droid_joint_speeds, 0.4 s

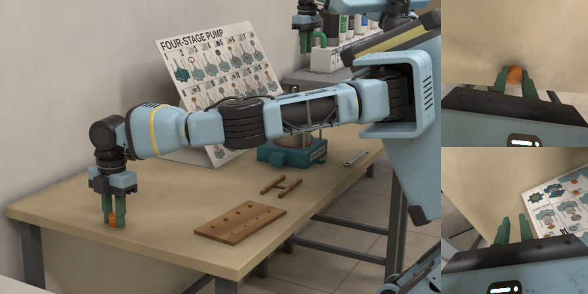R joints 142 55 -99 68 -81 105 25, 559 -468 260, -1 0 -100, 20 98 0, 20. L joints 109 54 -90 48 -89 82 -104, 579 572 14, -1 1 -100, -99 12 1, 29. Torso joints 391. Base. Camera -347 1681 638, 48 -82 -30, -87 -50 0

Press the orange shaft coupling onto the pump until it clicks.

[0.00, 0.00, 0.00, 0.00, 0.00, 0.00, 0.00, 0.82, 0.10, 0.08, 0.01, 0.22, -0.02, 0.10, 0.14, 1.00, 0.000, 0.000, 0.000, 0.000]
